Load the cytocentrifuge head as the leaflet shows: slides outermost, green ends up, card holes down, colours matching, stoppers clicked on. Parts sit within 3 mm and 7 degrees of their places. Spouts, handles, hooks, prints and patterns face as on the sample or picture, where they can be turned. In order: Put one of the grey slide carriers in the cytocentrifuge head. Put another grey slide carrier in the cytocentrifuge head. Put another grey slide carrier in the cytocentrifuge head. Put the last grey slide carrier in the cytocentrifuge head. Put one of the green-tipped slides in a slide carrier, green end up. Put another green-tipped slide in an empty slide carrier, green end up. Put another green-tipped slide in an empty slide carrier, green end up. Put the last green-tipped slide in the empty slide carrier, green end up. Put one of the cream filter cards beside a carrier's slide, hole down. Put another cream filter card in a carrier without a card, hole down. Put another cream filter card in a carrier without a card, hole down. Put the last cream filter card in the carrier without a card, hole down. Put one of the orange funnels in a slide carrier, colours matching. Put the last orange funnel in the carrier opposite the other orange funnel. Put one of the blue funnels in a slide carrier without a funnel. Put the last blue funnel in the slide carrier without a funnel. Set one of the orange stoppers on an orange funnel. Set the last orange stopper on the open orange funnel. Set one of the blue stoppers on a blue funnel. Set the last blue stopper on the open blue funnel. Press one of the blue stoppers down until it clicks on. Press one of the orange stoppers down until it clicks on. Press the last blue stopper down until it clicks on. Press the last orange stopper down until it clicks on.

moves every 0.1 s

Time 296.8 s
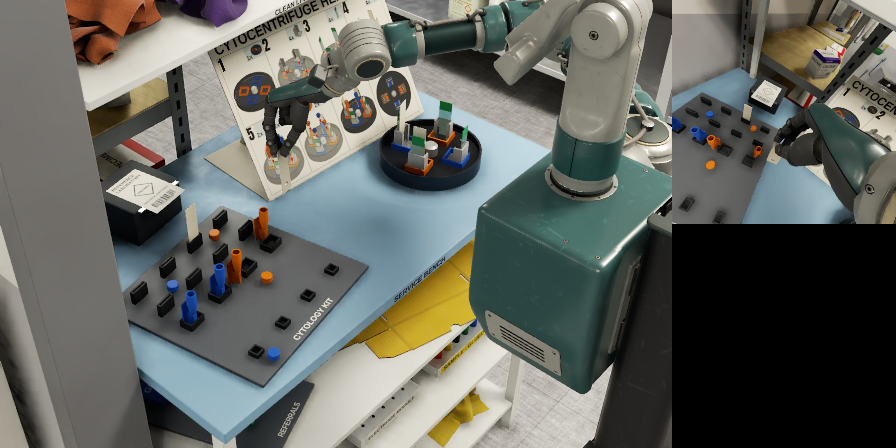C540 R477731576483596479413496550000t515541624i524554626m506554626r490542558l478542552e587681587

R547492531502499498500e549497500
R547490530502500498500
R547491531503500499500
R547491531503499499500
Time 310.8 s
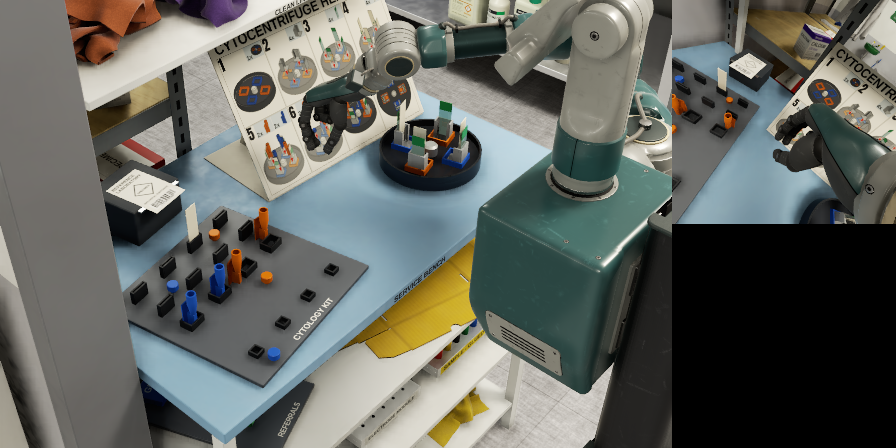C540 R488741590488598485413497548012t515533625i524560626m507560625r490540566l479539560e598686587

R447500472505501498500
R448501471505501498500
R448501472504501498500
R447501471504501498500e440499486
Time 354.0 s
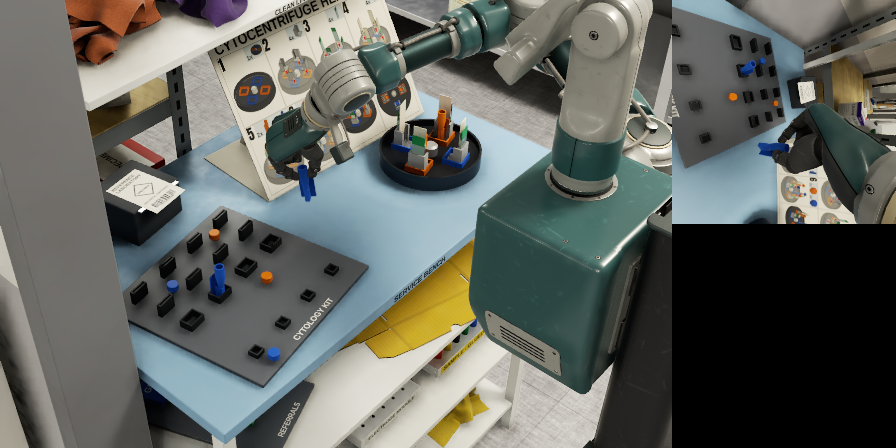C540 R484735564518591537402520500004t516532624i516558626m507544567r490542560l478540554e573675584

R524497527500521498500
R524496527500521498500
R524496527500521499500
R525497528499521499500
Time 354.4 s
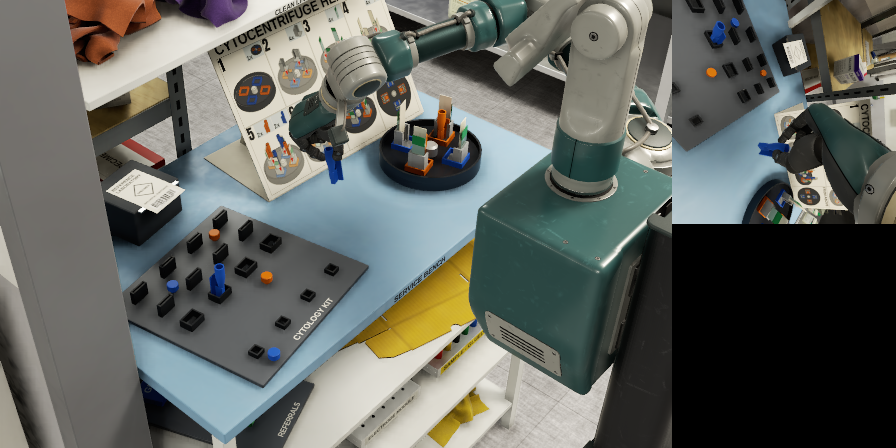C540 R494734576530591530406522528004t516532624i516558626m507544567r490542560l478540554e580674585

R525497528499521499500
R525497528499521498500e515496501
R524496527500521498500
R524496528500521499500
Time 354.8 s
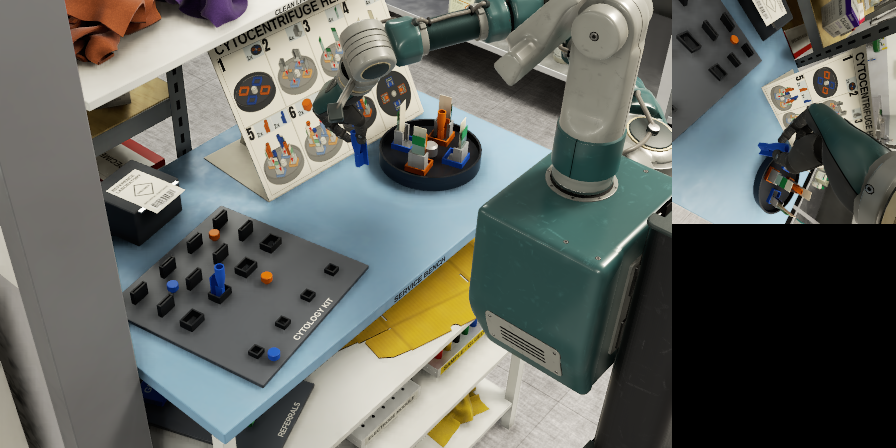C540 R504733586537591519417524550004t516532624i516558626m507544567r490542560l478540554e586674586

R525496528499521499500
R526497528499521499500
R526497528499521499500
R525497528499521499500
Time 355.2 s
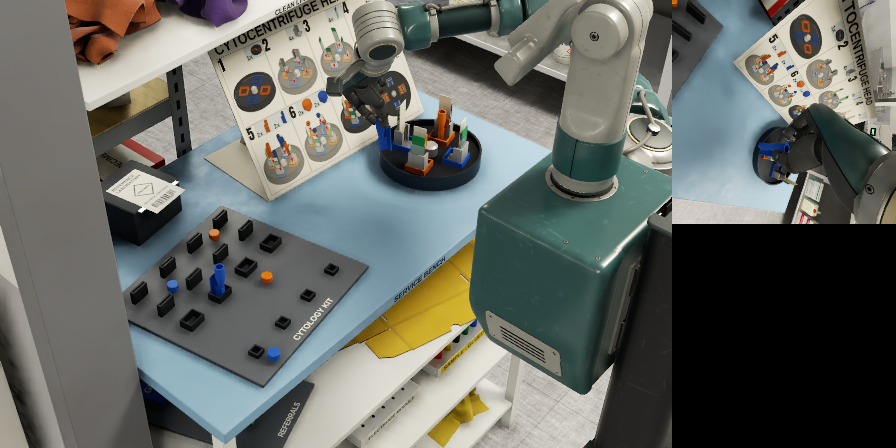C540 R515732598543590505438525574004t516532624i516558626m507544567r490542560l478540554e593675586

R525496528498521500500e512500500
R526496528498521500500e511500500
R527497528499520500500e513498499
R527498528499520500500e511500499
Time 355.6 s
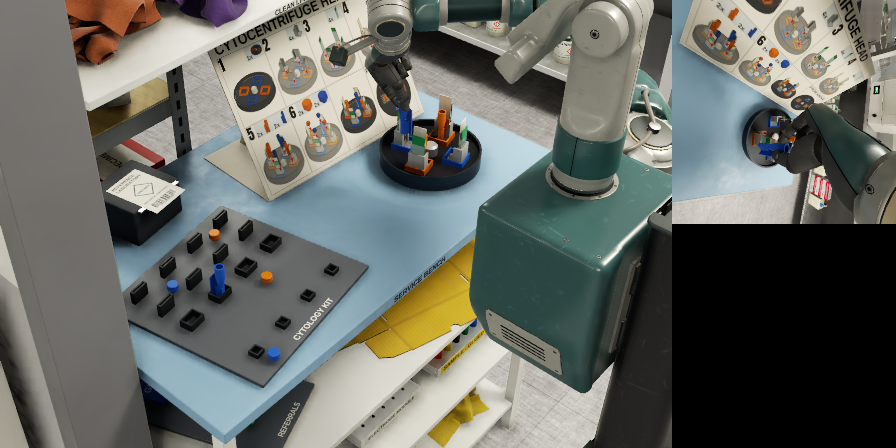C540 R525731610542590490462528588004t516532624i516558626m507544567r490542560l478540554e598674586

R527499527499521500500e508504500
R527500527499521500500e509505500
R528505525498521500500e508505500
R528508524498521500500e506505500
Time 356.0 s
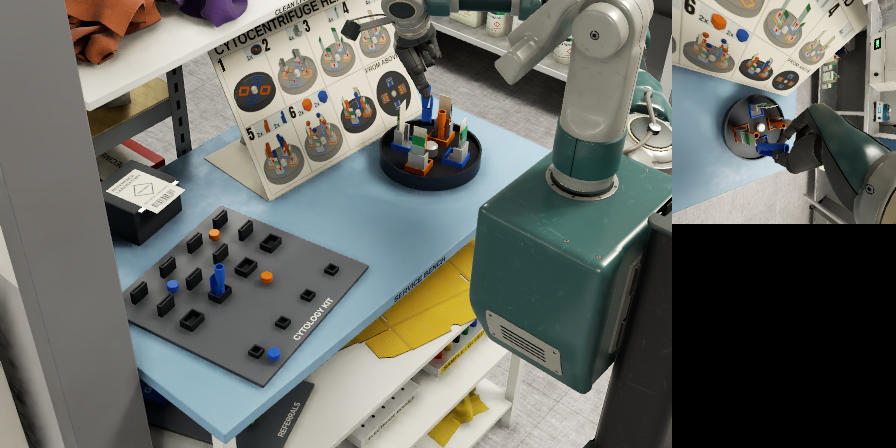C540 R536731620536590476489530595004t516532624i516558626m507544567r490542560l478540554e602676586

R528514521498521500500e506507500
R528520518499520500500
R524524511499517500500
R518525505500514500500
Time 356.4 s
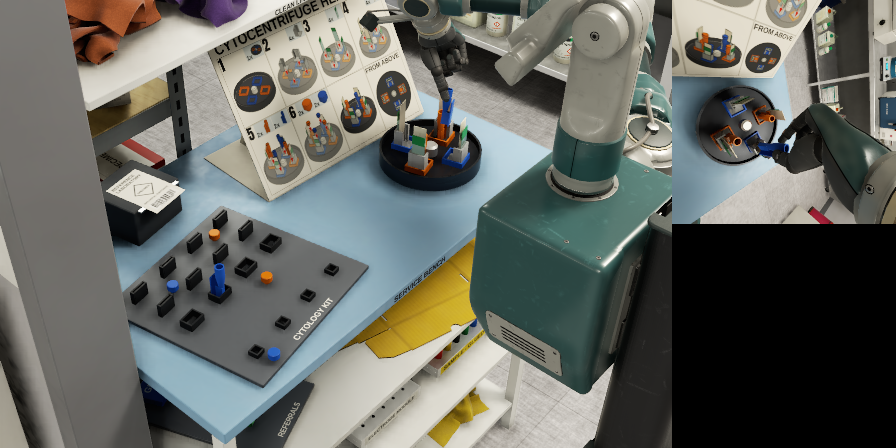C540 R547739628528589465515532593004t516532624i516558626m507544567r490542560l478540554e605679586

R511521500500509500500
R506514498
R503507497
R501503497
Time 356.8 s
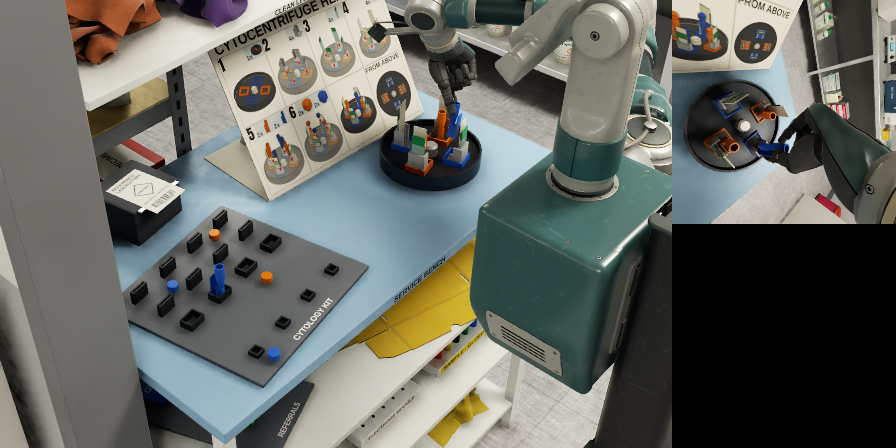C540 R550746628525589462522533592004t516532624i516558626m507544567r490542560l478540554e606682586

R501501498
hold
hold
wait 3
R499499499501503498500t500506499i501496499m500500501l501500501
